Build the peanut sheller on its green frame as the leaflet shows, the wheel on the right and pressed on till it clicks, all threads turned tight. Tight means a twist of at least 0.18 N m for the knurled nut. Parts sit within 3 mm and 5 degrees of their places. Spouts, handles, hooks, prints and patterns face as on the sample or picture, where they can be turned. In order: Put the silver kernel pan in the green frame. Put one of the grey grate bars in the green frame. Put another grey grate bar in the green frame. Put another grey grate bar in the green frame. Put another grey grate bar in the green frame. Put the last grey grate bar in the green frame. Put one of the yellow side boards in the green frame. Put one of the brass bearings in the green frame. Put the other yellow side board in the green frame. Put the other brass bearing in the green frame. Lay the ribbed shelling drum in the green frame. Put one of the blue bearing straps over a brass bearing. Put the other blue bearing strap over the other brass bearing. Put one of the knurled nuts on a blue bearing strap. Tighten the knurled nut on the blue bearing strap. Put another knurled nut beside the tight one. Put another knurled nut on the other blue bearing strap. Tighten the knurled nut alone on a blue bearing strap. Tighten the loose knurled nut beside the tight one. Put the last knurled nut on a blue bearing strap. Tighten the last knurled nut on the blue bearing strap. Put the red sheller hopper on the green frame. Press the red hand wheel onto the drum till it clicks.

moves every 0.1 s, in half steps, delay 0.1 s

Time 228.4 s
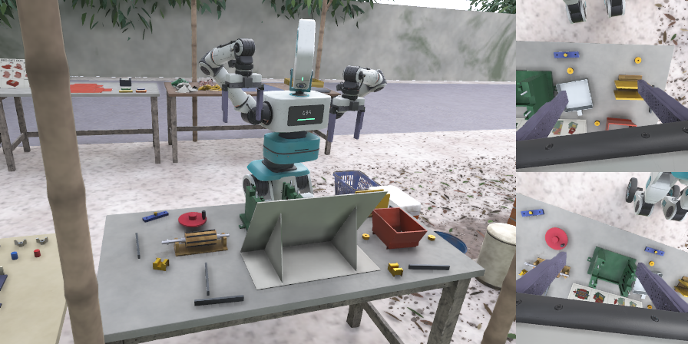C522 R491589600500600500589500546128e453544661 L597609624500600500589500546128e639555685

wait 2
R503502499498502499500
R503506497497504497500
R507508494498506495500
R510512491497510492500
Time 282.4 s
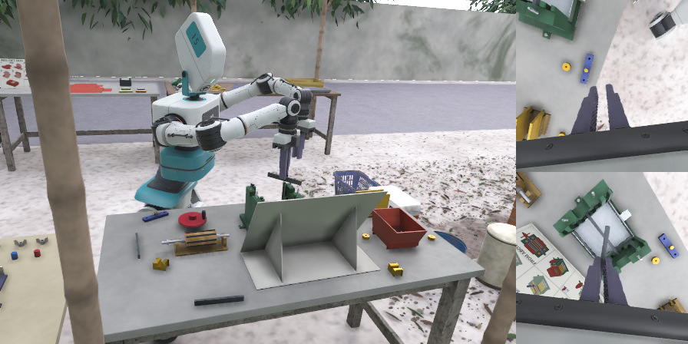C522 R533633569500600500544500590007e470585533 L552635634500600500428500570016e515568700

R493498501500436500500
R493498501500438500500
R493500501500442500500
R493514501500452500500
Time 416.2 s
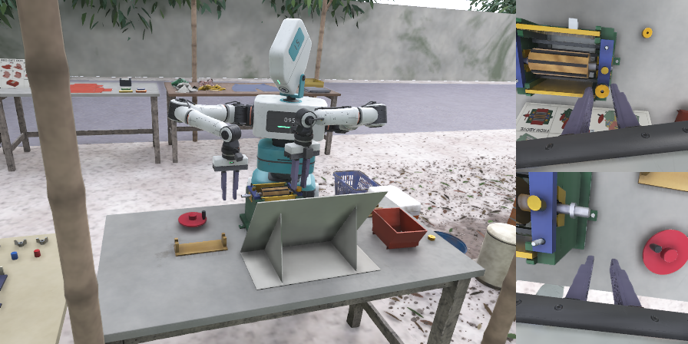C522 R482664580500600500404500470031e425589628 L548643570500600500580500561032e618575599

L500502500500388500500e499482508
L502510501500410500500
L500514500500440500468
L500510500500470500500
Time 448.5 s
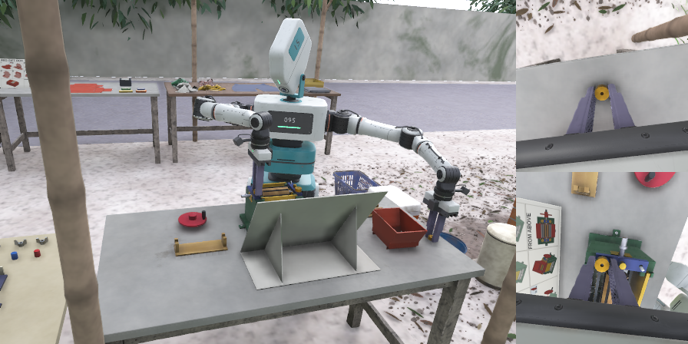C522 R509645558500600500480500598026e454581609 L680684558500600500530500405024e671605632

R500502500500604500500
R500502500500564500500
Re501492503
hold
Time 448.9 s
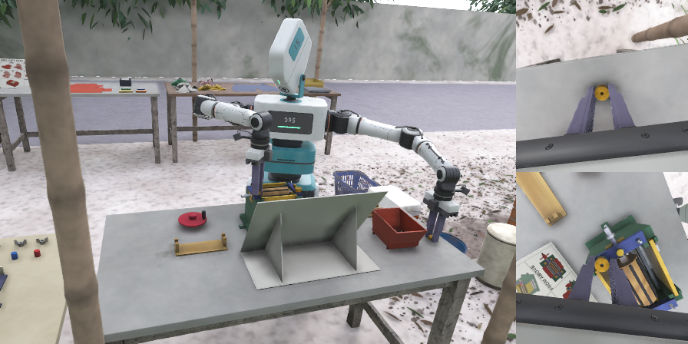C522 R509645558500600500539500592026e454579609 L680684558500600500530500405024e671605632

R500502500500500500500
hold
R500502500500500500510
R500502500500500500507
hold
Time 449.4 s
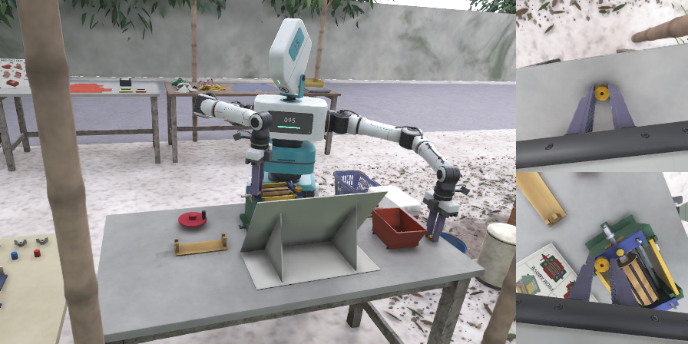C522 R509645558500600500540500592026e455578610 L680684558500600500530500405024e671605632

hold
R500498500500494500500
R500490500500476500500
R500484500500454500500
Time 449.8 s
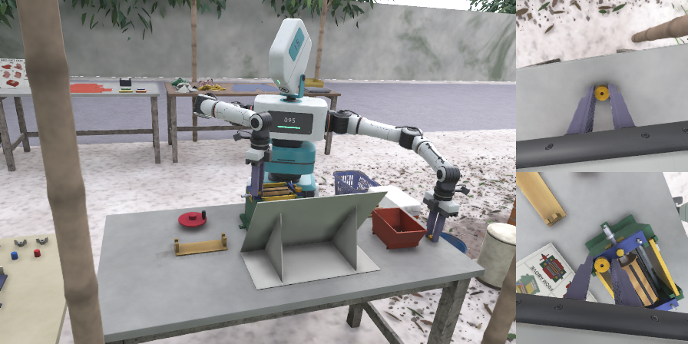C522 R509645558500600500538500592033e455579610 L680684558500600500530500405024e671605632

R500488500500424500500
R500496500500398500500
R498500499500386500500
R501500498500384500500
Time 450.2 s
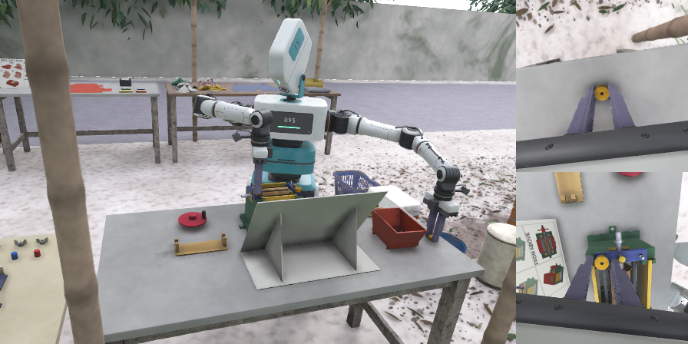C522 R509643558500600500484500599033e455580609 L680684558500600500530500405024e671605632

R500500500500384500500
R500502500500384500500
R500502500500384500500
R500500500498384499500
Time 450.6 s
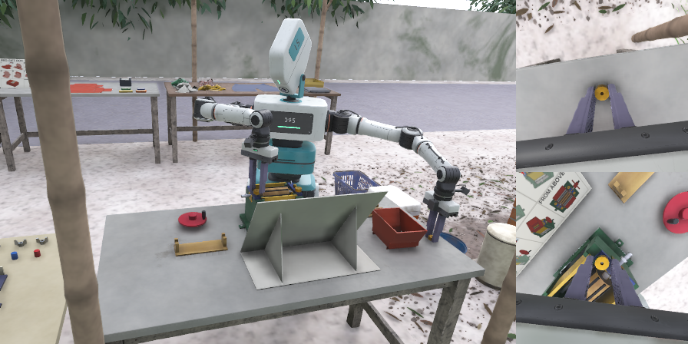C522 R509643558500600500413500549033e454583608 L680684558500600500530500405024e671605632

R500500500500384500500
R500500500500384500500
R500500500500384500500e500502500
R500500500500386500500
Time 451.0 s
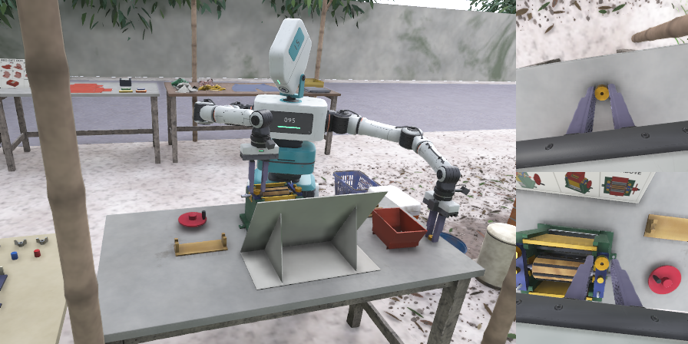C522 R509643558500600500407500463033e454585608 L680684558500600500530500405024e671605632

R500500500500386500500
R500500500500384500500
R500500500500384500500
R500500500500384500500
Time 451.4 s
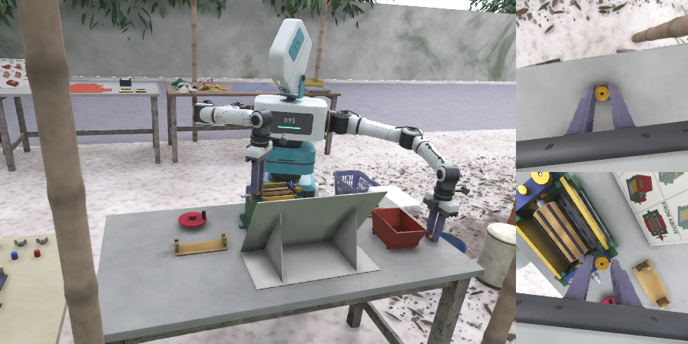C522 R509643558500600500470500405033e454586608 L680684558500600500530500405024e671606632

R500500500500384500500
R500500500500384500500
R500500500500384500500
R500500500499384502500
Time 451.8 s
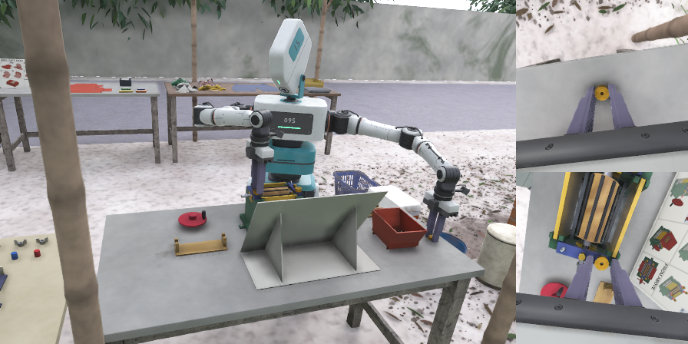C522 R509643558500600500555500417033e454588607 L680684558500600500530500405024e671606632

R500500500499386502500
R500500500502386501500e503500499
R500500500502384501500
R500502500500388500500
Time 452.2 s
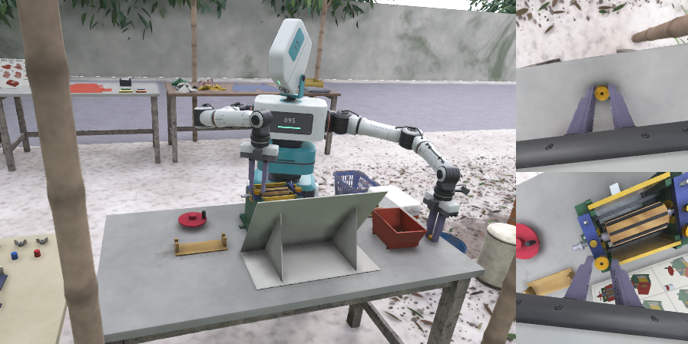C522 R509643558500600500600500490033e454589607 L680684558500600500530500405024e671605632

R500510500500412500500
R500516500500440500468
R500512500500468500500
hold
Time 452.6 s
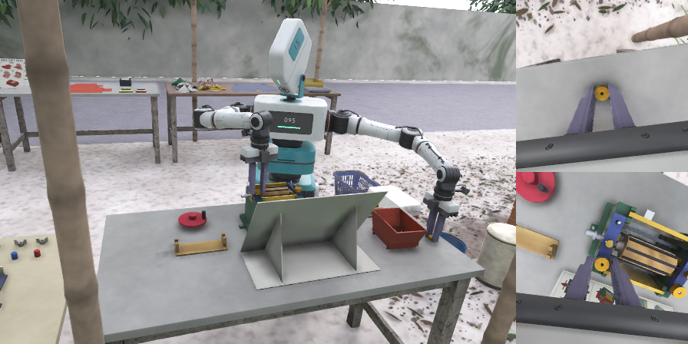C522 R509645558500600500584500555033e454591607 L680684558500600500530500405024e671605632

hold
hold
hold
R500500500500508500500
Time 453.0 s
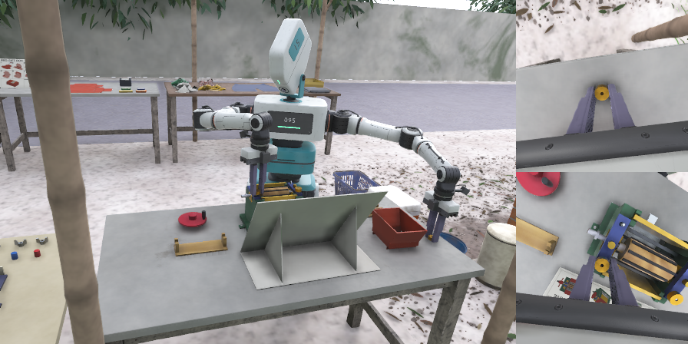C522 R509645558500600500581500558025e454591607 L680684558500600500530500405024e671605632

R500500500500548500500
R500500500500592500500
R500500500500612500500
R500500500500616500500
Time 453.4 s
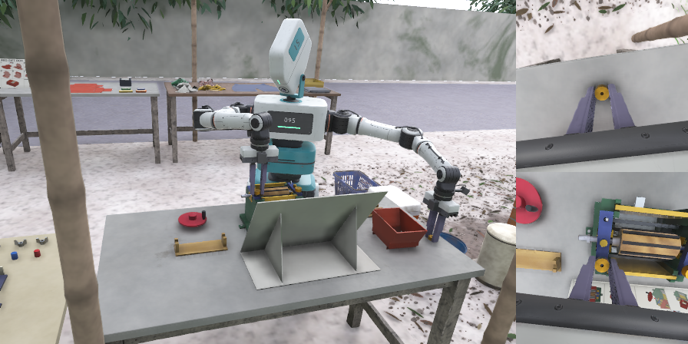C522 R509645558500600500599500514025e454591607 L680684558500600500530500405024e671605632

R500500500500616500500e499490502
R500500500500616500500
R500500500500616500500
R500500500500616500500
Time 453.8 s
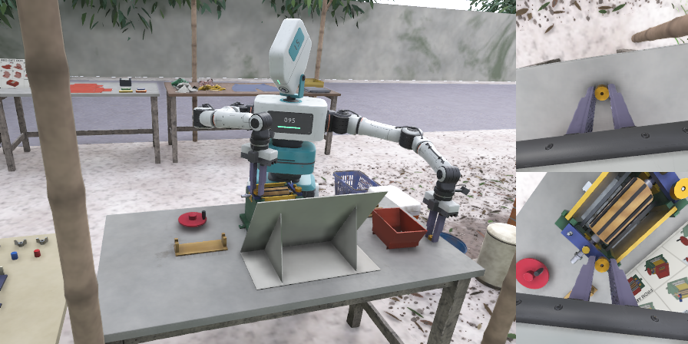C522 R509645558500600500573500432025e454590607 L680684558500600500530500405024e671605632

R500500500500614500500
R502500501500614500500
R502500501500616500500
R500500500500616500500
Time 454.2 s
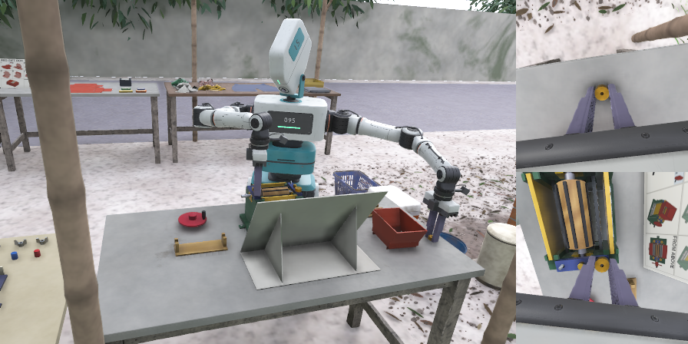C522 R509645558500600500494500400025e453589607 L680684558500600500530500405024e671605632

R500500500500616500500e501484503
R501500498500616500500
R501500498500616500500
R501500498500616500500
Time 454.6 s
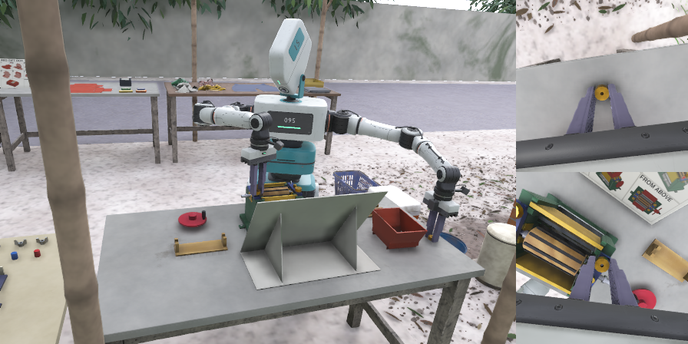C522 R509645558500600500418500442025e454586608 L680684558500600500530500405024e671606632

R501500498500616500500
R501500498500614500500
R501500498500614500500
R501500498500616500500
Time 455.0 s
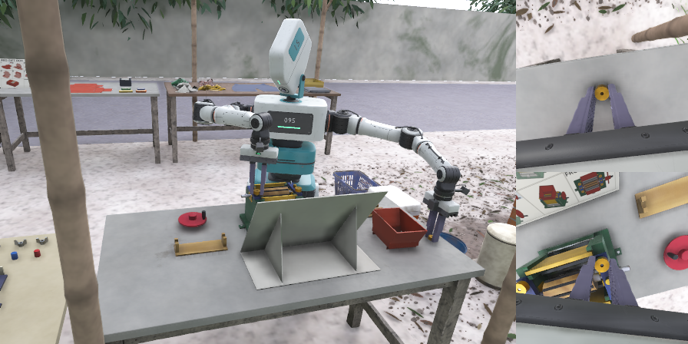C522 R509645558500600500404500526025e454585608 L680684558500600500530500405024e671606632

R501500498500616500500
R500500500500616500500
R500500500500616500500
R500500500500616500500
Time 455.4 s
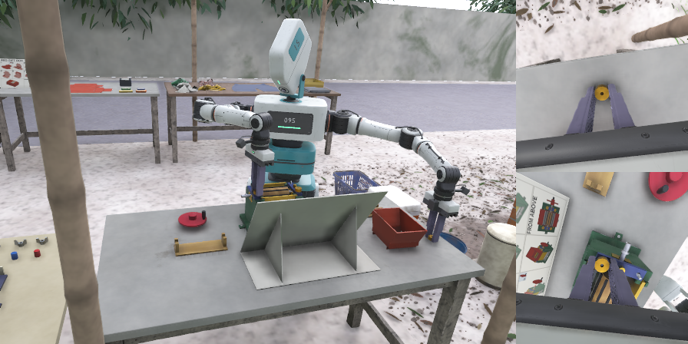C522 R509645558500600500460500592025e454583609 L680684558500600500530500405024e671606632

R500500500500616500500e503484503
R500500500500606500500
R500500500500566500500
hold
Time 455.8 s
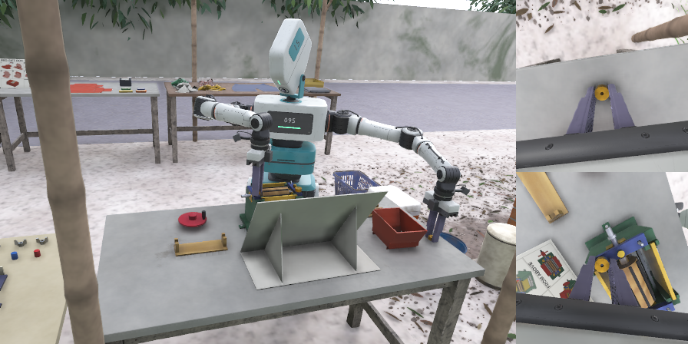C522 R509645558500600500539500592025e454580609 L680684558500600500530500405024e671606632

hold
R500500500500500500500
hold
R500500500500500500510
R500500500500500500507
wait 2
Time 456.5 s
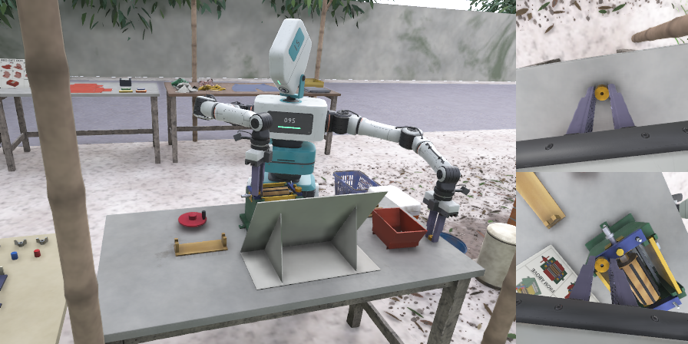C522 R509645558500600500543500590025e454580609 L680684558500600500530500405024e671606632

R500498500500496500500
R500492500500478500500
R500484500500454500500
R500488500500422500500
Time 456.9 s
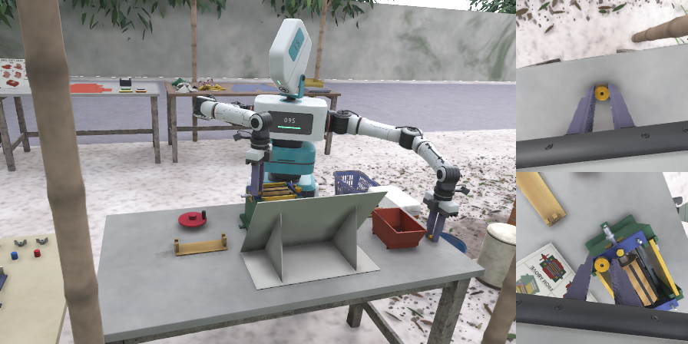C522 R509645558500600500536500593032e454580609 L680684558500600500530500405024e671606632

R500496500500396500500
R500500500500386500500
R498500499500384500500
R500500500500384500500
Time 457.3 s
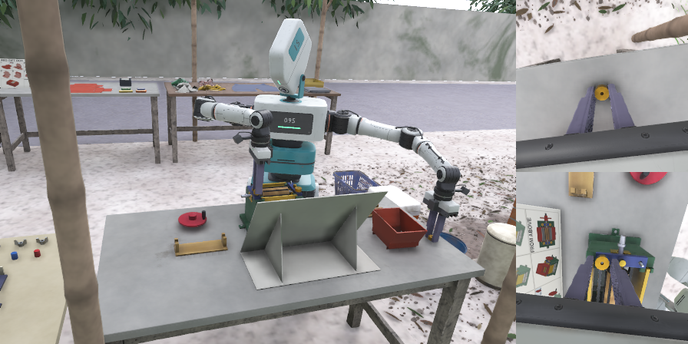C522 R509643558500600500465500594032e454582609 L680684558500600500530500405024e671606632

R500500500500384500500
R500500500500384500500
R500500500500384500500
R500500500498382499500
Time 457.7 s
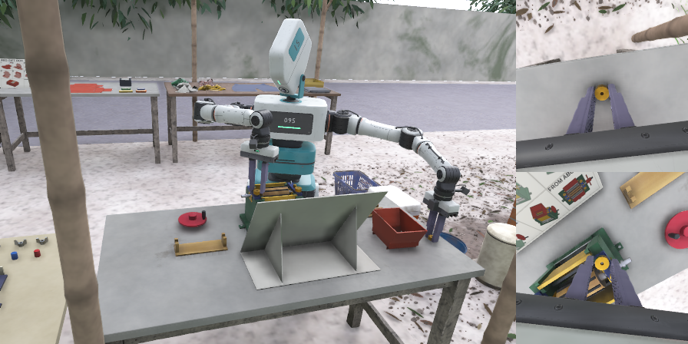C522 R509643558500600500405500531032e454584608 L680684558500600500530500405024e671606632

R500500500500382500500e497502501
R500502500500384500500
R500500500500384500500
R499500502500384500500
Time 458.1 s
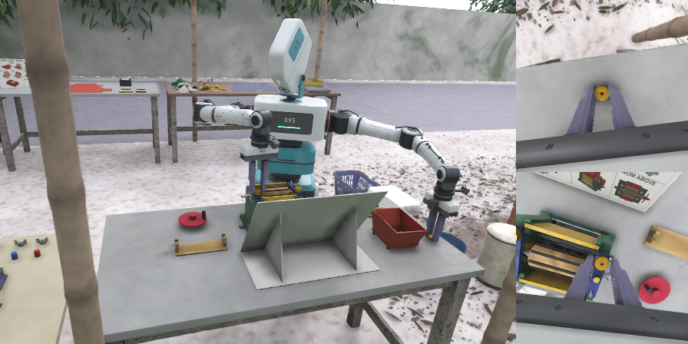C522 R509643558500600500416500445032e454586608 L680684558500600500530500405024e671605632

R500500500500384500500
R500500500500384500500
R500500500500384500500
R500500500500384500500
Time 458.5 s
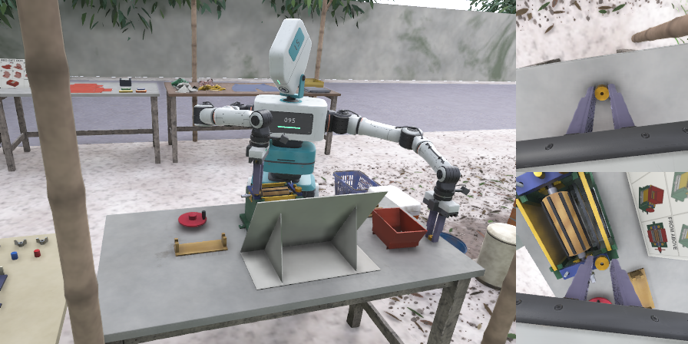C522 R509643558500600500490500400032e454588608 L680684558500600500530500405024e671605632

R500500500499384502500
R500500500499382502500
R500500500500382500500
R500500500502384501500
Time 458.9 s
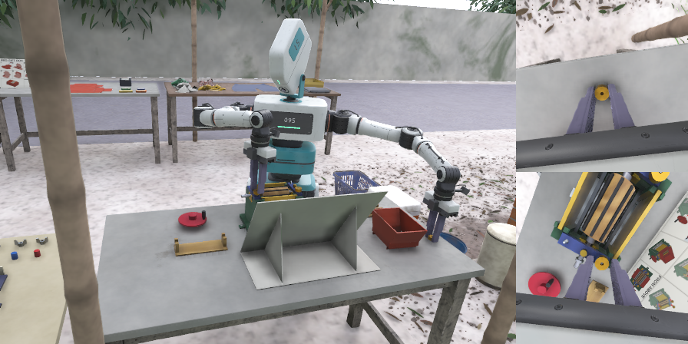C522 R509643558500600499572500431032e454589607 L680684558500600500530500405024e671605632

R500500500502384501500
R500500500500384500500e500498500
R500502500500388500500
R500508500500410500500
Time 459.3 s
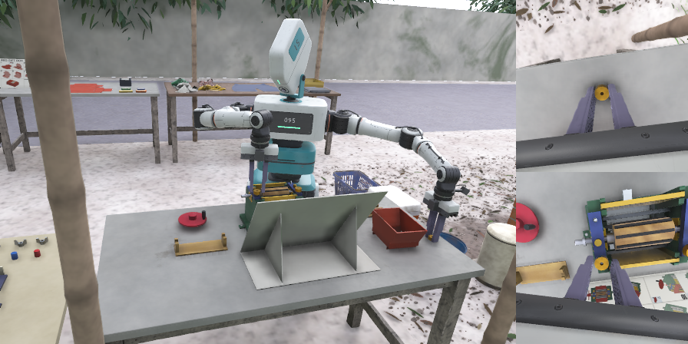C522 R509643558500600500599500513032e454590607 L680684558500600500530500405024e671605632

R500516500500440500468
R500512500500470500500
R500504500500490500500
hold
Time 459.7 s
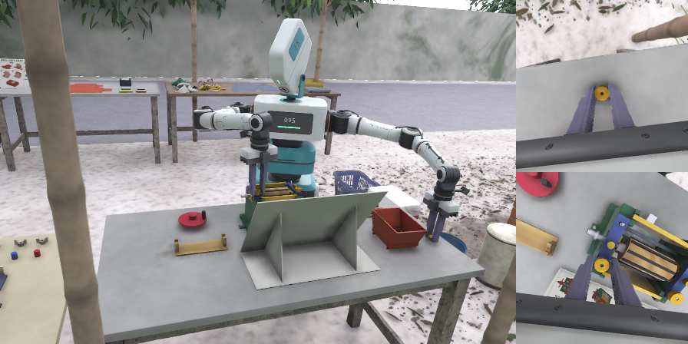C522 R509645558500600500581500558032e454592607 L680684558500600500530500405024e671605632

hold
hold
hold
hold
R500500500500508500500
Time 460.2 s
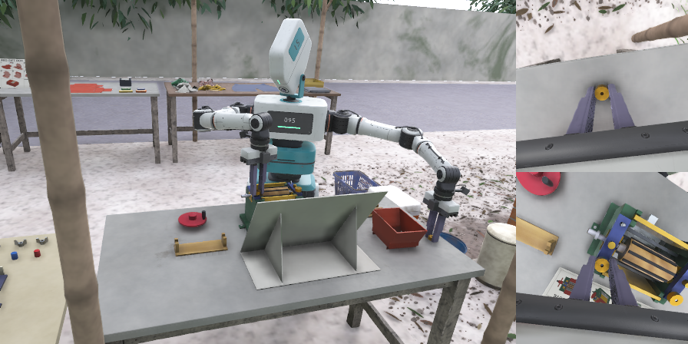C522 R509645558500600500581500559025e454592607 L680684558500600500530500405024e671605632

R500500500500550500500
R500500500500594500500
R500500500500612500500
R500500500500614500500
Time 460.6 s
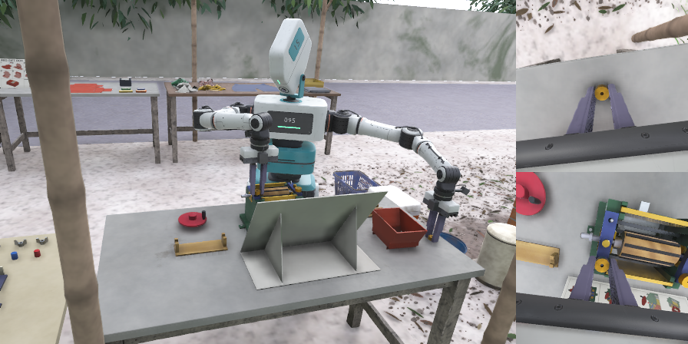C522 R509645558500600500597500525025e454591607 L680684558500600500530500405024e671605632

R500500500500614500500
R500500500500616500500
R500500500500616500500
R500502500500616500500e499490502
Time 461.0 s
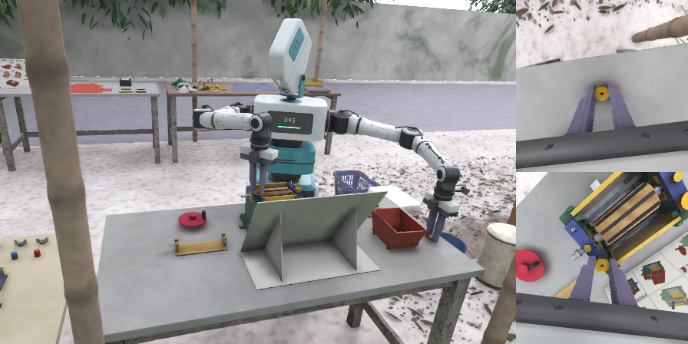C522 R509645558500600500581500441025e454591607 L680684558500600500530500405024e671605632

R500502500500616500500
R500502500500616500500
R500502500500616500500
R500502500500616500500
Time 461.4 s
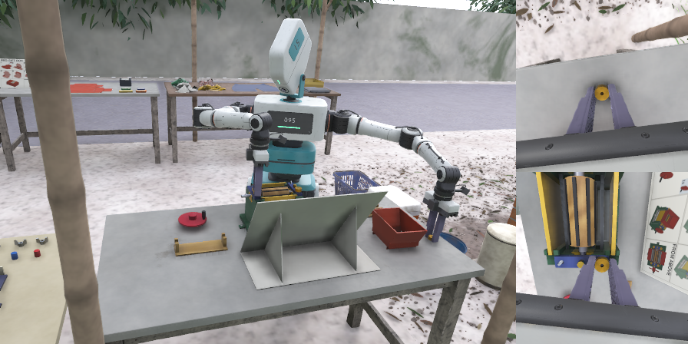C522 R509645558500600500505500400025e453589607 L680684558500600500530500405024e671605632

R500502500500614500500
R500502500500614500500
R501502498500616500500
R501502498500616500500e501488503
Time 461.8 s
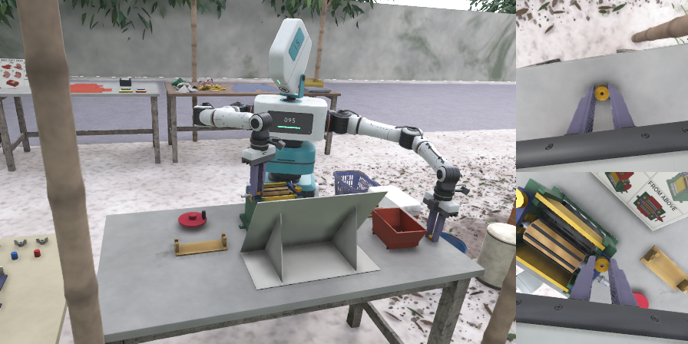C522 R509645558500600500426500433025e453588608 L680684558500600500530500405024e671605632

R501502498500616500500
R500502500500616500500
R500502500500616500500
R500502500500616500500
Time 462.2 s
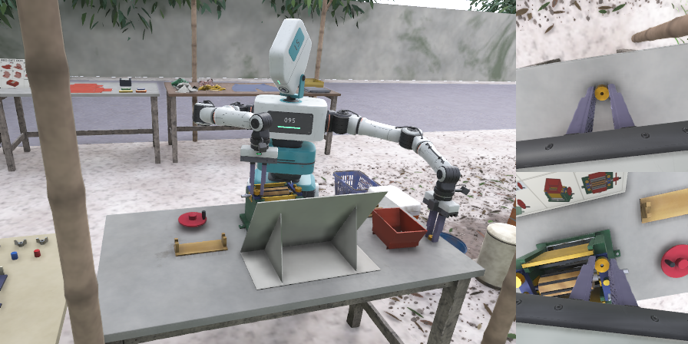C522 R509646558500600500401500516025e454586608 L680684558500600500530500405024e671606632

R501502498500614500500
R500502500500614500500
R500502500500616500500
R500502500500616500500
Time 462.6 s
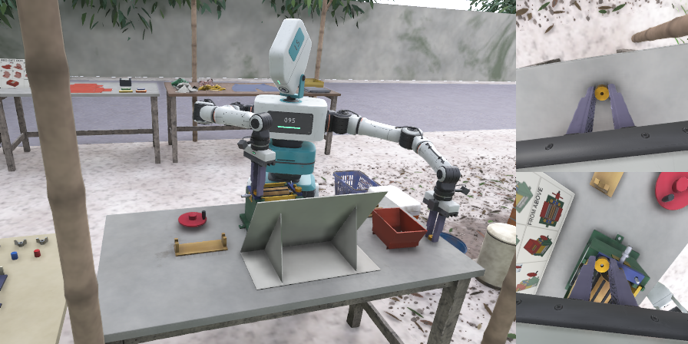C522 R509646558500600500449500586025e454584608 L680684558500600500530500405024e671606632

R500502500500616500500e500484504
R500502500500608500500
R500502500500566500500
R500502500500522500500
